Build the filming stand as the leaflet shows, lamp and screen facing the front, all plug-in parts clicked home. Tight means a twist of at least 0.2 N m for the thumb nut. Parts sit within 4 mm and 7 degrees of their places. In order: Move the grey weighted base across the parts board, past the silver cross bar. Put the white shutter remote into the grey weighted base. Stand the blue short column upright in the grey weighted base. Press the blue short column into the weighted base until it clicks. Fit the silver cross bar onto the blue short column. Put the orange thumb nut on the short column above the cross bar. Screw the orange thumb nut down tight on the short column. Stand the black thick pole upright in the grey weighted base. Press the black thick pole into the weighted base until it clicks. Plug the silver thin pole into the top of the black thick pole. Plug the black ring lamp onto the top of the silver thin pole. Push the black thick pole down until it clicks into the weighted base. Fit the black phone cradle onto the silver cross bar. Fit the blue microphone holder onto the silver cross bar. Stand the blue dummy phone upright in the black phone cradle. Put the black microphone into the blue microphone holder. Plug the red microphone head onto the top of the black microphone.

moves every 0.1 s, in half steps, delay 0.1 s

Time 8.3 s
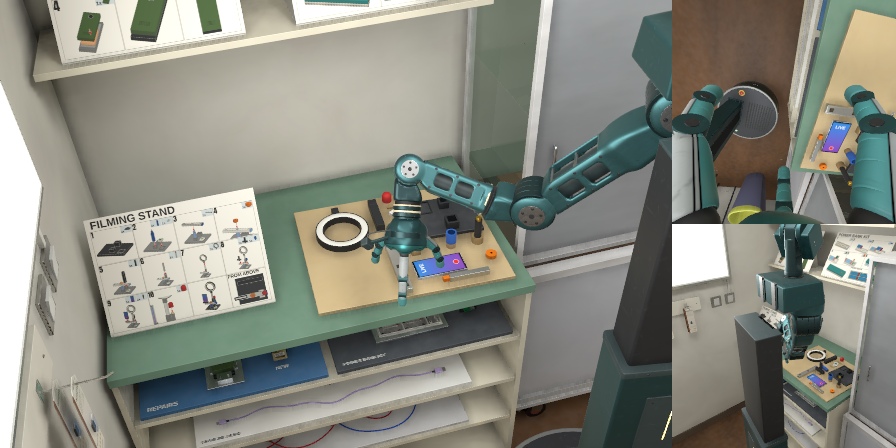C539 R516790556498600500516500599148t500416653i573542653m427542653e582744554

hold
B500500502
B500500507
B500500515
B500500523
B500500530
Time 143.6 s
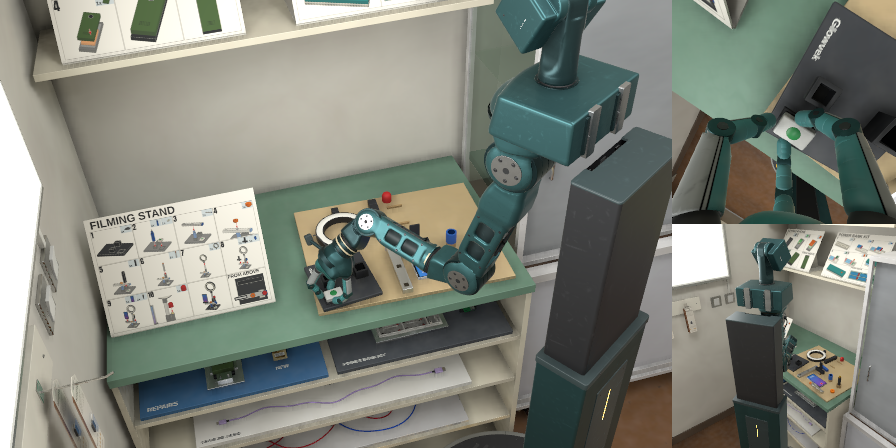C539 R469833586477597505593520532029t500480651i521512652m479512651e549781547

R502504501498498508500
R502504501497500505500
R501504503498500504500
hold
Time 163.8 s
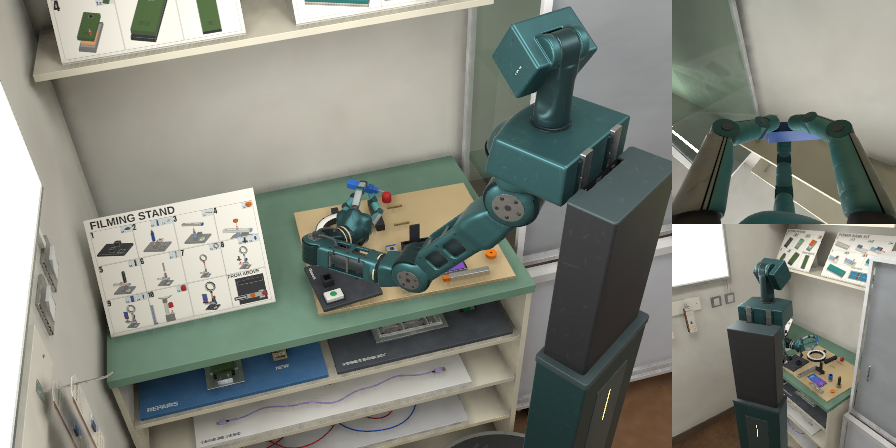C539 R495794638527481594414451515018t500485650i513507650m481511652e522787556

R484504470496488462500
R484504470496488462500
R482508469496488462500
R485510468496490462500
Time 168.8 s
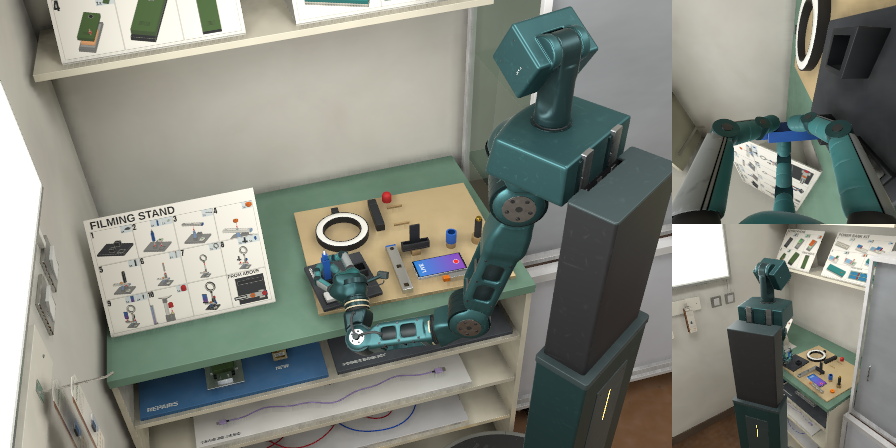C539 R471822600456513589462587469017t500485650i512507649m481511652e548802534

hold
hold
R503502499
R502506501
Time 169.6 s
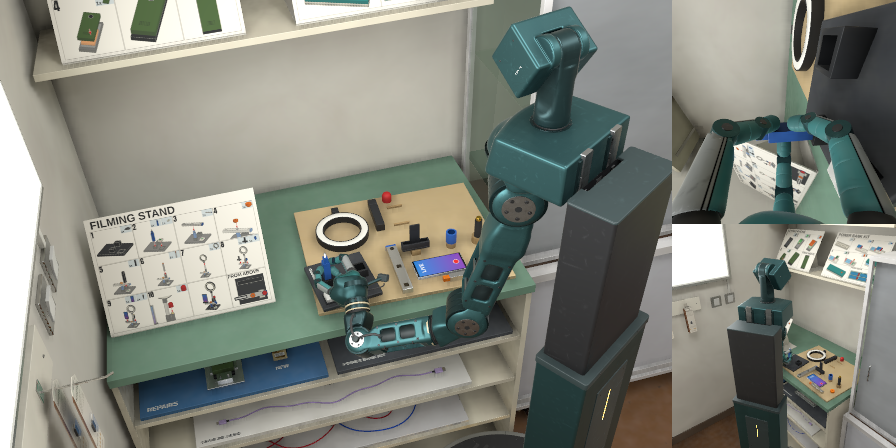C539 R471824600456513589462587468017t500485650i512507649m481511652e548802535

Rt500487503i511507503m496502500
R501502498t500487503i513507503m495503500
R504498493t500489503i511506503
R507496486t500497500i504503501
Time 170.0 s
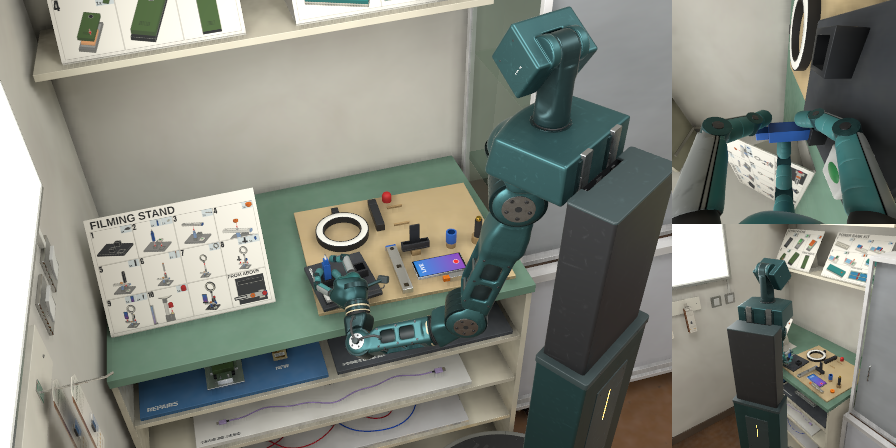C539 R471825600456513589462587468036t500473652i522513652m477513652e547802535

R511496478
R513496473t500504500i497499500m502499500
R512496477t500505500i496497500m504498500
R508498484
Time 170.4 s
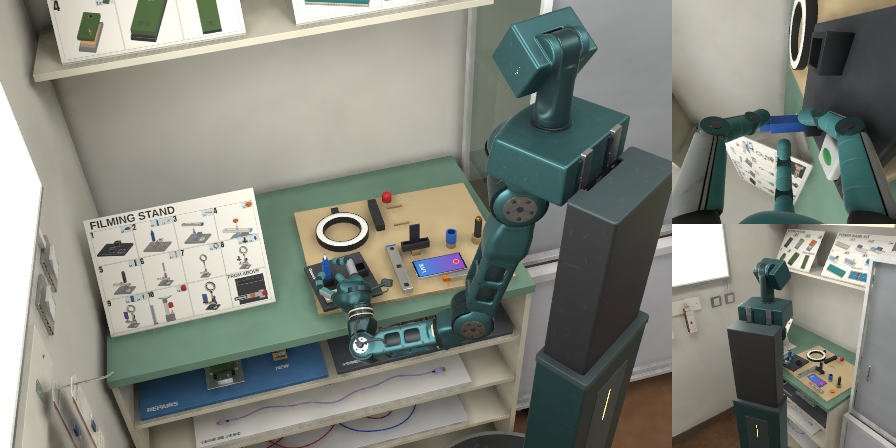C539 R473824595456513589462587468038t500473652i524514653m476514652e550803533

R504500493t500504500i496498500m504498500
Rt500504499i495497498m504497498
Rt500502500i498499500m501499500
R500500500t500504499i495497498m505497498
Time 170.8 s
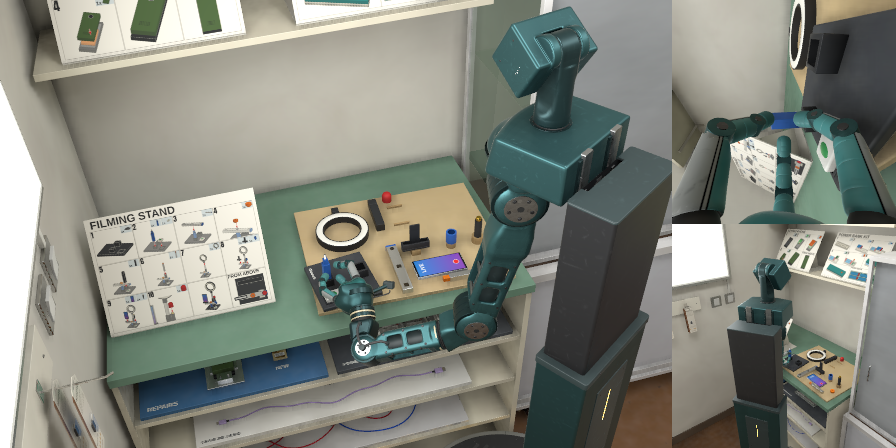C539 R474824594456513589462587468027t500478652i518511652m481511652e551803533

Rt500500501i501500501m500500501
R500494500e500494500
R500482500e500482500
R500468500t500499500e500468500
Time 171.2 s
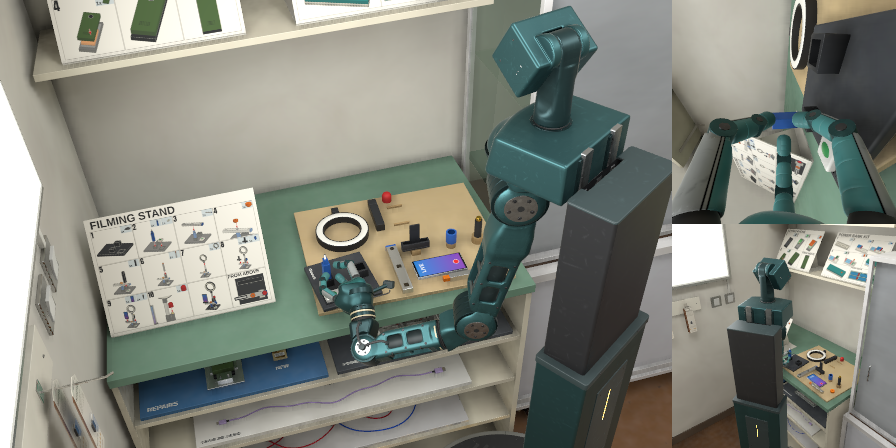C539 R474823594456513589462587468025t500479653i518510652m482511652e552803533

R500456500e502460501
R500446500e504456500
R501448498e504456500
R500452500e502456501
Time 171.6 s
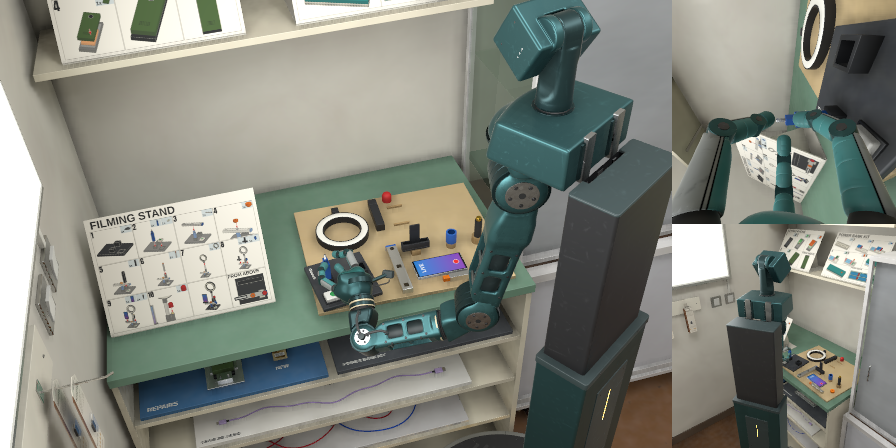C539 R474814594456513589462587468026t500478653i519511652m481511652e552795533

R500458500e500456500
R500456500e500456500
R500456500e500456500
R500456500e500456500
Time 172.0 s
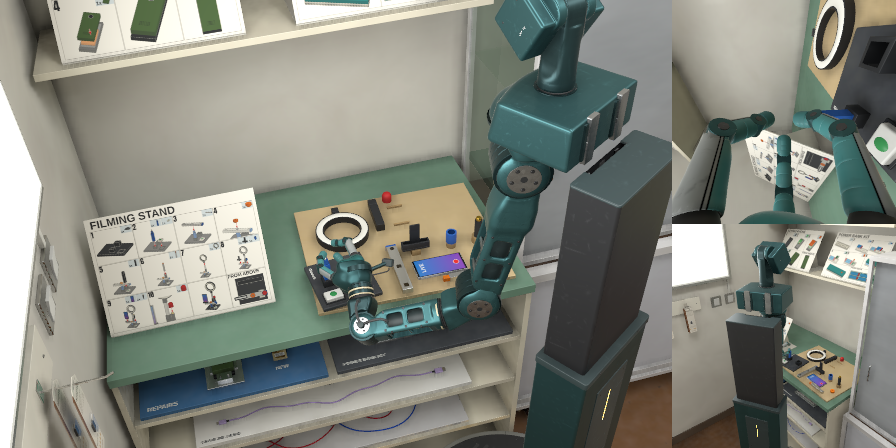C539 R474804594456513589462587468026t500478653i519511652m481511652e552786533

R502458501e500456500
R500458500e498456499
R500456500e500456500
R500456500e500456500
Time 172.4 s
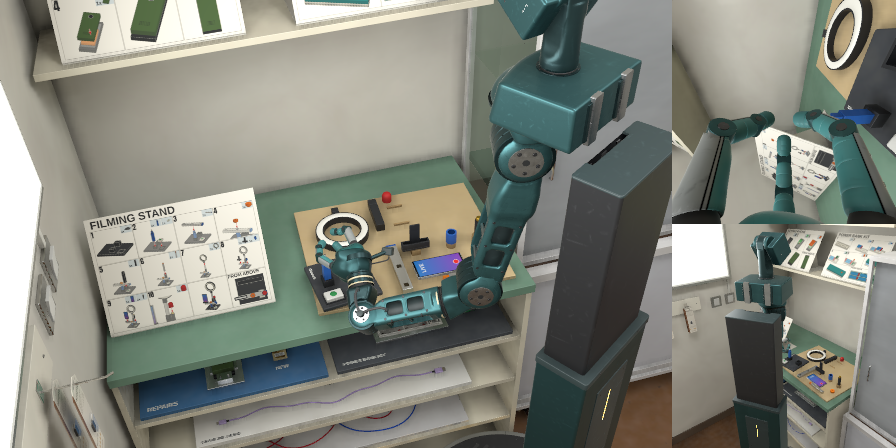C539 R474796594456513589462587468026t500478653i519511652m481511652e552777533

R500458500e500456500
R500458500e498456499
R500460500e496456500
R500472500e493460501
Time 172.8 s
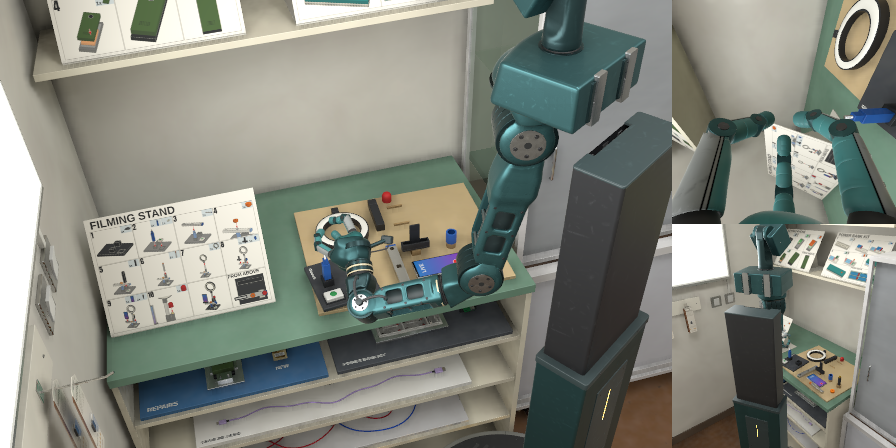C539 R474787594456513589462587468026t500478653i519511652m481511652e552768533

R500486500e496476500
hold
hold
hold
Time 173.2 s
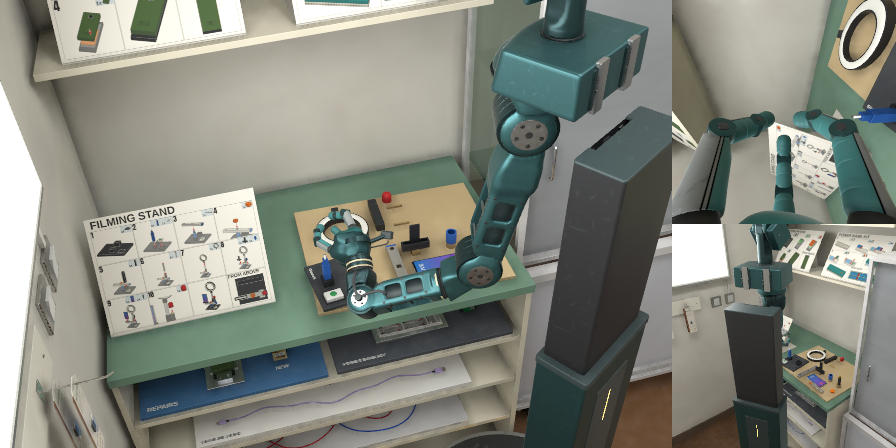C539 R474784594456513589462587468026t500478653i519511652m481511652e551763533

hold
R501502503497504505500
R501504507495506511500
R500508513491510518500
R502512519488516523500
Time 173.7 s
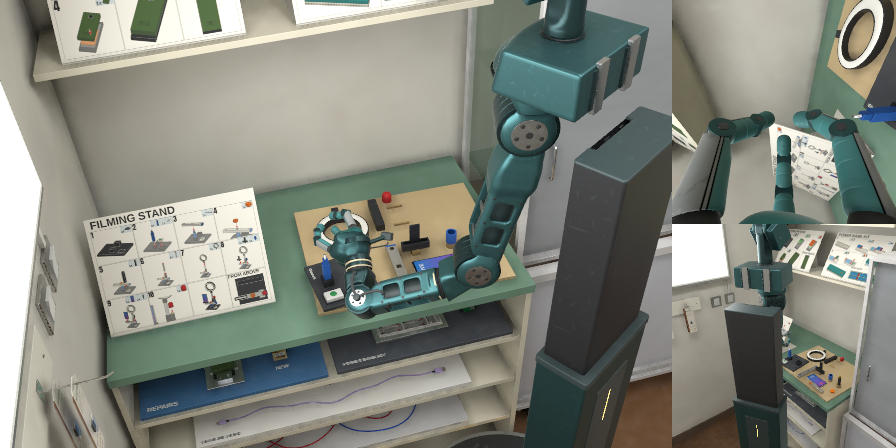C539 R474785594458513590458585468027t500478653i519511652m481511652e550763533

R501514521486520529500
R501514521485520530500
R502514519484522532500
R502514519484522532500
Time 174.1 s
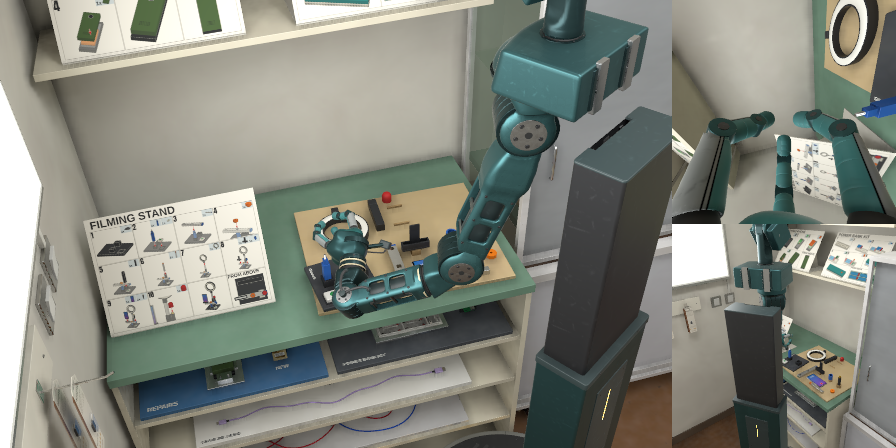C539 R474788598466514593439572467027t500478653i519511652m481511652e541760534

R500514518485522530500
R501514516485524530500
R499512515485524530500
R499512515485524530500
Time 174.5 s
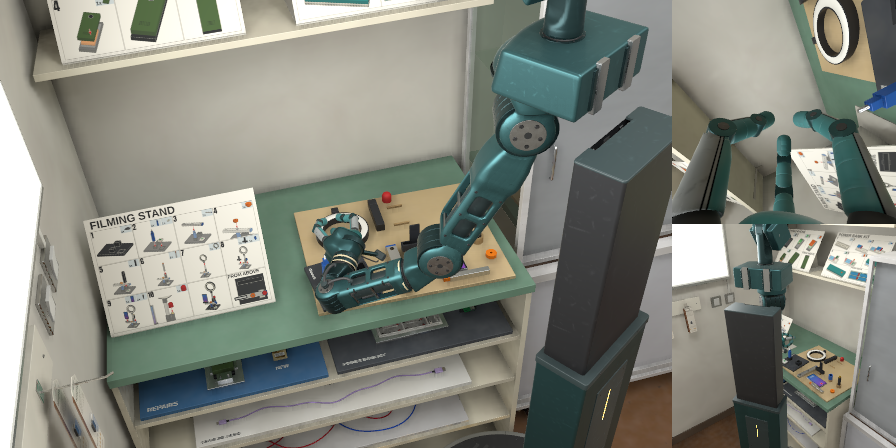C539 R475791602477518596420553471027t500478653i519511652m481511652e531756536

R498512513486522529500
R499512511486522529500
R497512510485524530500
R497510510487524531500
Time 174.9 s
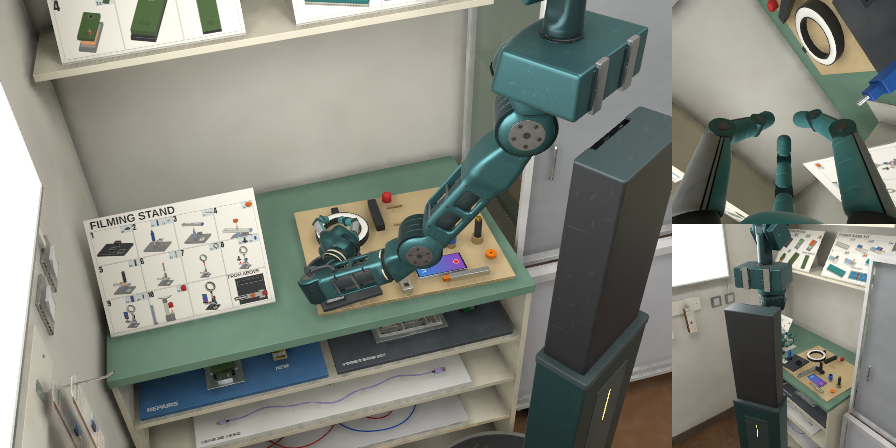C539 R475793605488523596407532481027t500478653i519511652m481511652e521751538

R498510508488526530500
R499510506486526529500
R498508504486526529500
R501510503488526530500
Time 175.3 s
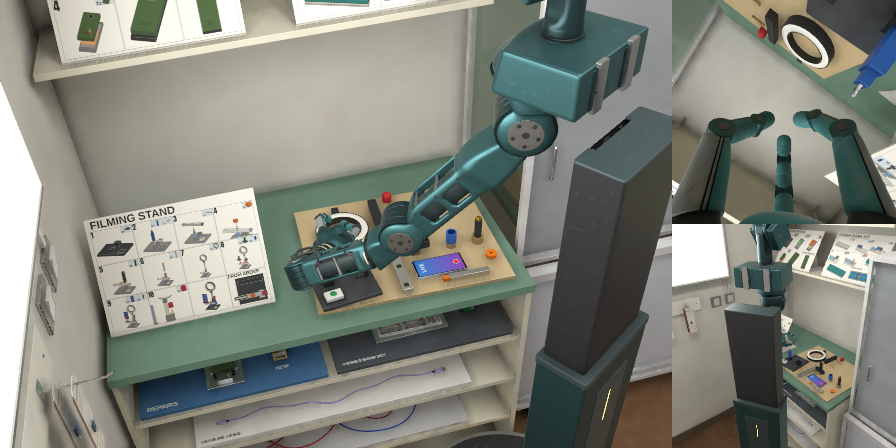C539 R475796606500531595401510496027t500478653i519511652m481511652e513744541

R501508503488526528500
R501508503487528527500
R500506500487528527500
R500506500489528526500
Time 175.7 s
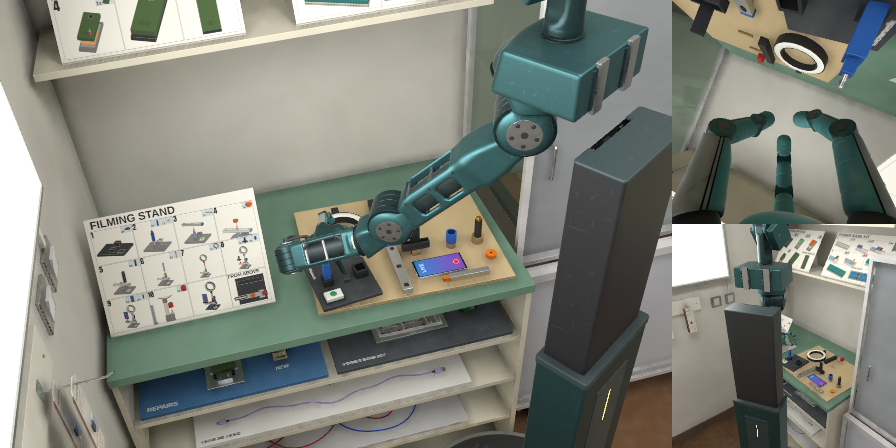C539 R476798606510540591402490515027t500478653i519511652m481511652e508739545

R499506497489528526500
R499506497488530525500
R499506497488530525500
R496502498488530525500
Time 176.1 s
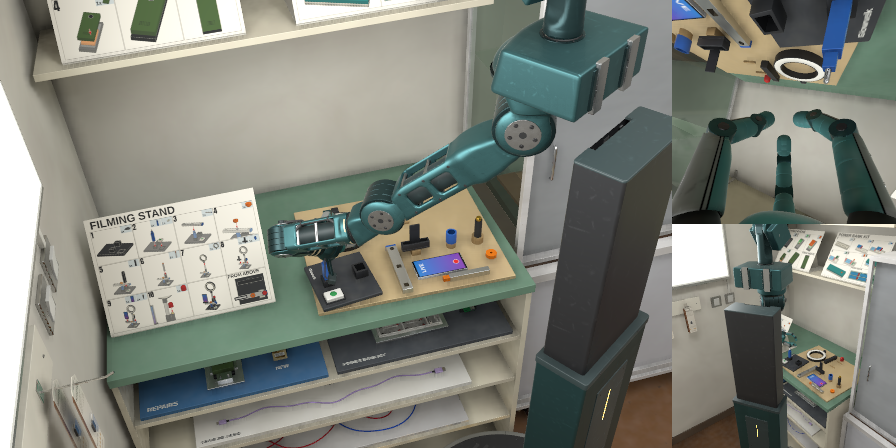C539 R476800606520550584410475536027t500478653i519511652m481511652e505735548

R497502496488530525500
R496500496488532523500
R496502496488532523500
R493500496488532523500
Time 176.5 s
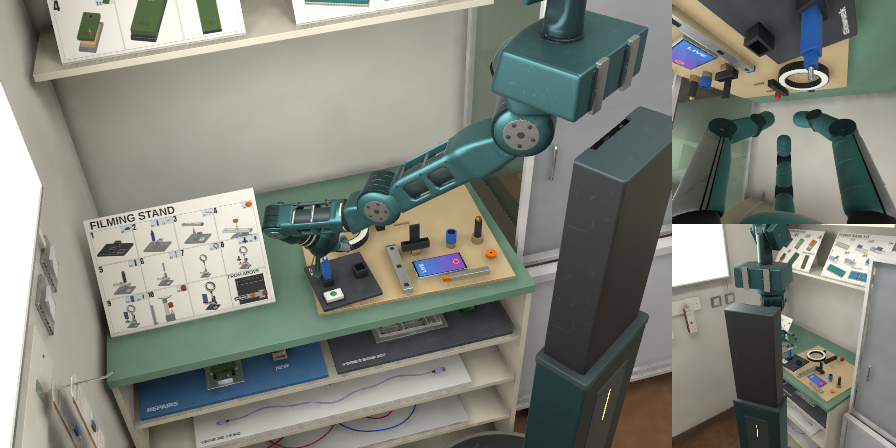C539 R476800605528560575426464557027t500478653i519511652m481511652e504733553

R493500496488532523500
R491498496488532523500
R493500496488530523500
R491500496488530523500
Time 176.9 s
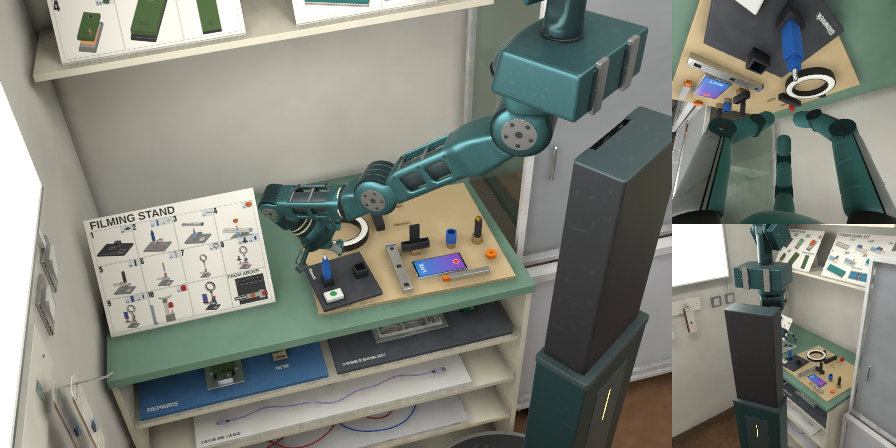C539 R474801603533571562447459575027t500478653i519511652m481511652e504731557

R491500496487532522500
R490498497488532521500
R490500497488532521500
R490502497488532523500
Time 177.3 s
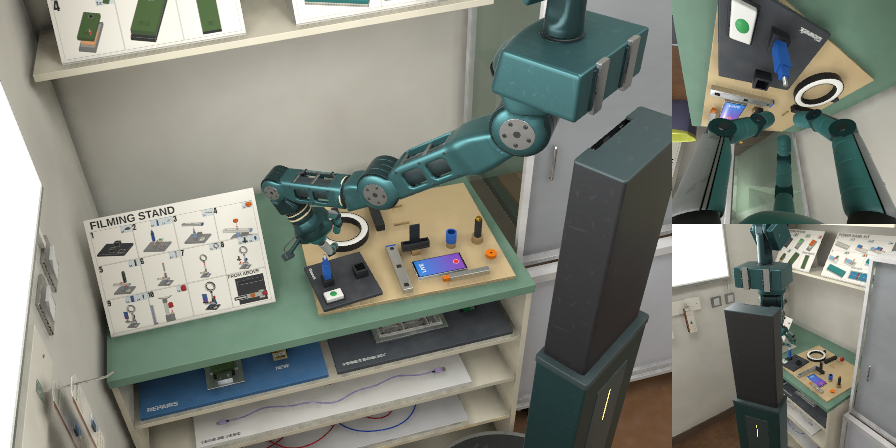C539 R473801602534581548472460587027t500478653i519511652m481511652e506730562

R492504498487532522500
R492504498487532522500
R492504498487532522500
R492508498488532521500
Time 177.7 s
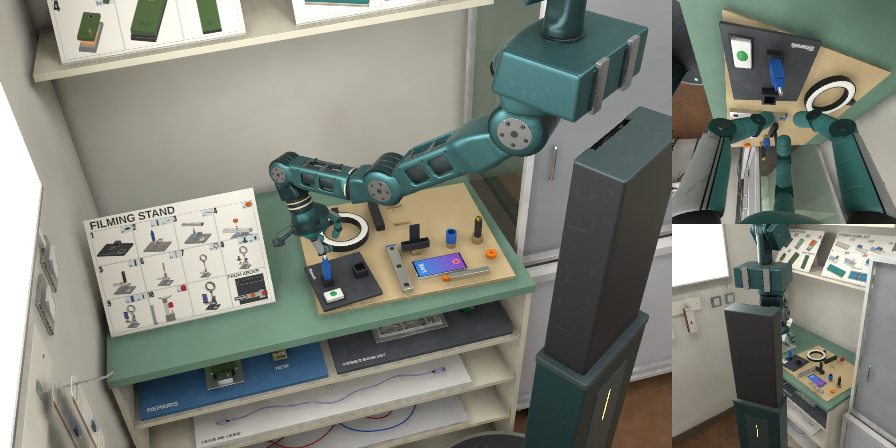C539 R470802601530590533499465594027t500478653i519511652m481511652e509732566

R494510499488532521500
R494510499488532521500
R497512501489532522500
R497514501489532522500
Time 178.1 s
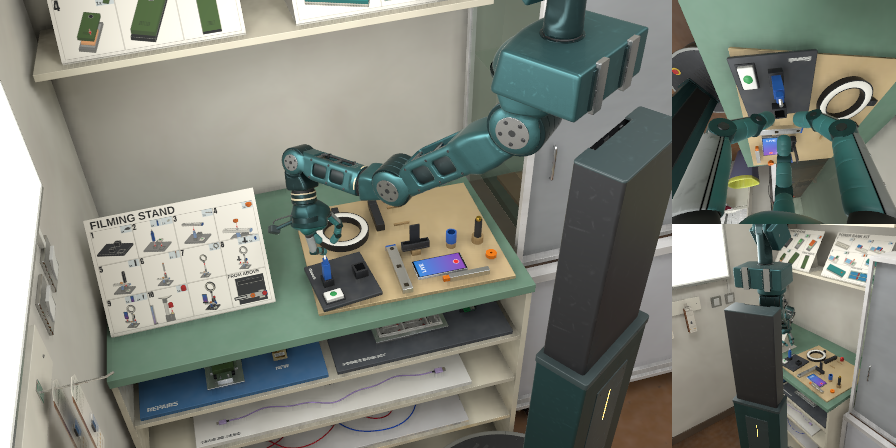C539 R469803600522596519525476594027t500478653i519511652m481511652e514735569

R499516502487532522500
R501516503487532522500
R504516502488532521500
R504512502491530518500
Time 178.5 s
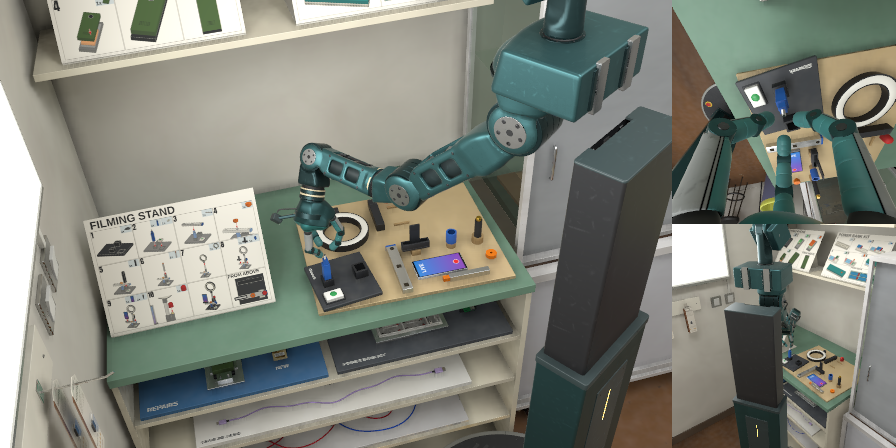C539 R468807600510599507549489587027t500478653i519511652m481511652e521740570

R502508501493522514500
R502506501495516511500
hold
hold
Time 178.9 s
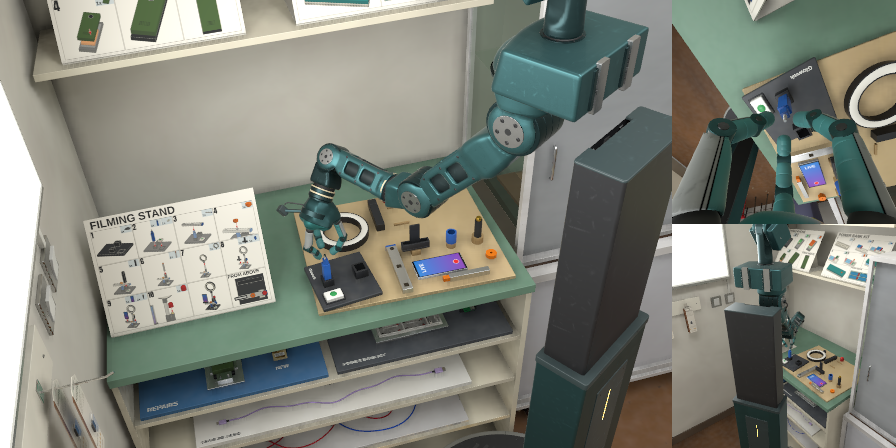C539 R468808600500600500563500577027t500478653i519511652m481511652e527745569

hold
hold
hold
R500506500
R500512500
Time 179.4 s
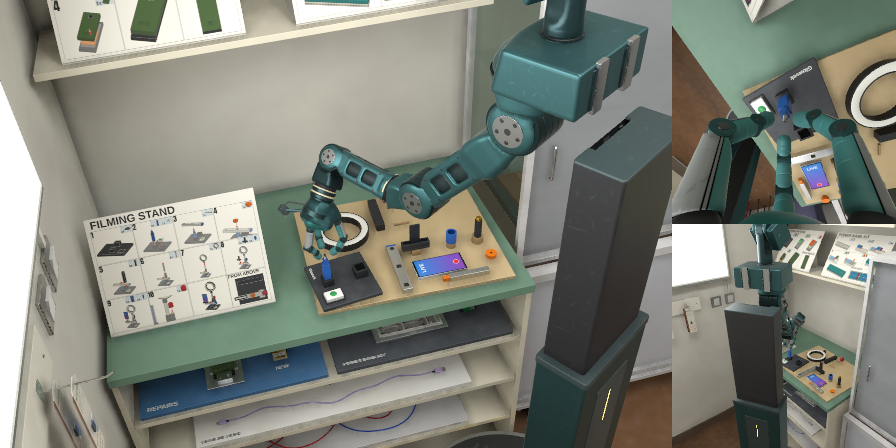C539 R468809600500600500564501577027t500478653i519511652m481511652e528745569

R500520500
R500526500
R500530500
R500528500
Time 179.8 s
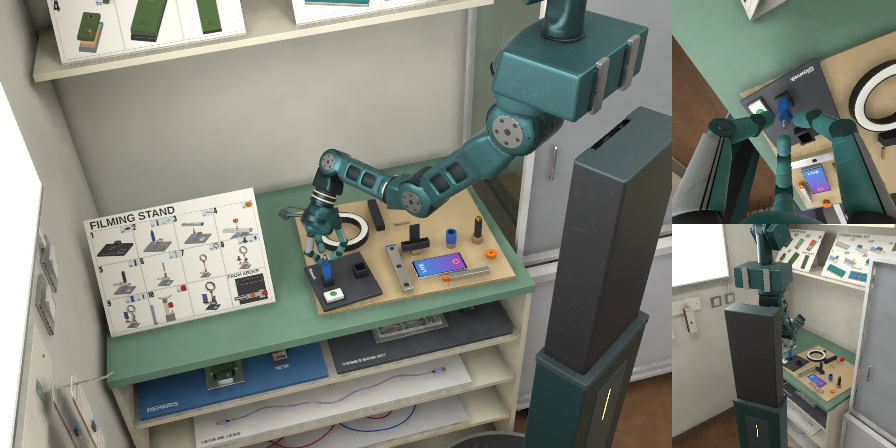C539 R468813600500600500564501577027t500478653i519511652m481511652e527745569

R500522500501500498500
R500516500
hold
hold
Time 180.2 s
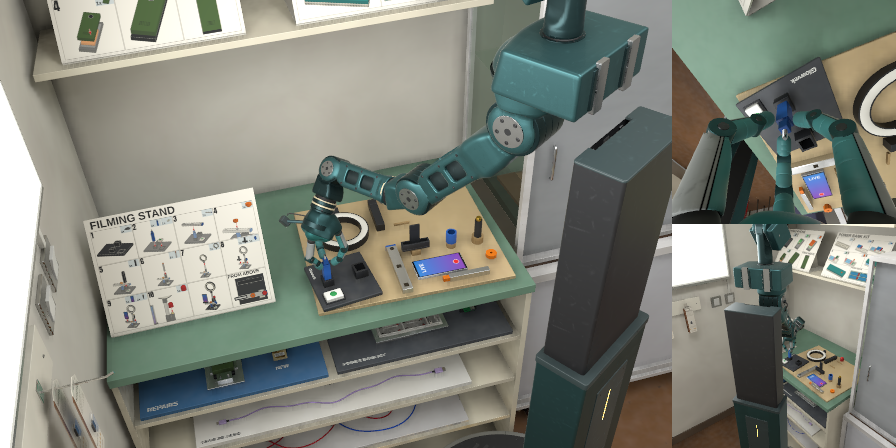C539 R468817600501600500564500577027t500478653i519511652m481511652e526743570

hold
Rt500506500i495497500m505497500
Rt500511500i491495500m509495500
Rt500506498i492495497m507496497
Rt500501500i498499500m501499500
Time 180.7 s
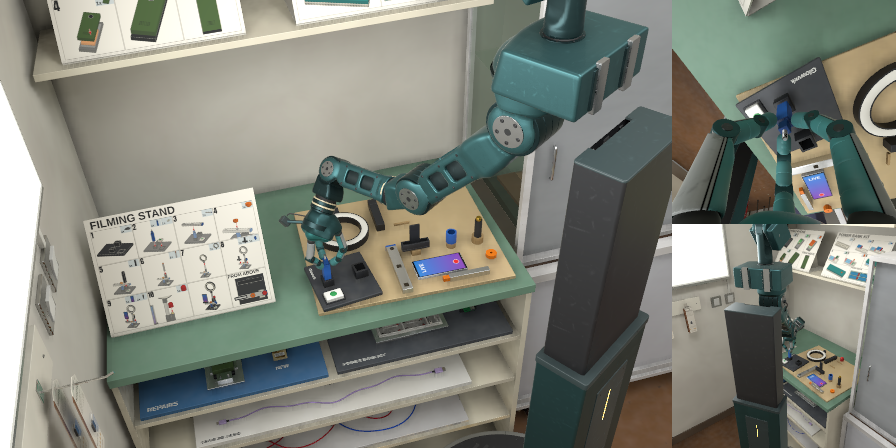C539 R468817600500600500564500577017t500484653i515509653m485509653e526743570

Rt500504498i496498498m504498498
Rt500513495i486492493m515492493
Rt500520490i476486484m524486484
Rt500523487i472484479m528484479
